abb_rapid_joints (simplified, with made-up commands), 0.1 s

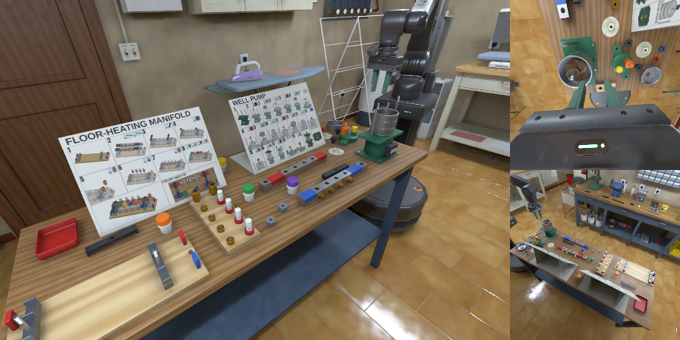R joints -10 39 69 0 72 21, 625 38 1047, 0 0 -100, -18 -98 0, 35. Torso joints 486. Base. Camera 1655 383 1297, -59 -61 -52, -70 71 -4
MoveAbsJ [-10.5,39.4,68.6,-0.1,72.1,21.2], v10, fine, tool0;
g_MoveTo 34.7;
Set_torso [485.5];
Set_base [0.0,0.0,0.0];

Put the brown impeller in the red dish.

MoveAbsJ [-13.5,40.2,64.9,0.1,74.9,24.1], v300, fine, tool0;
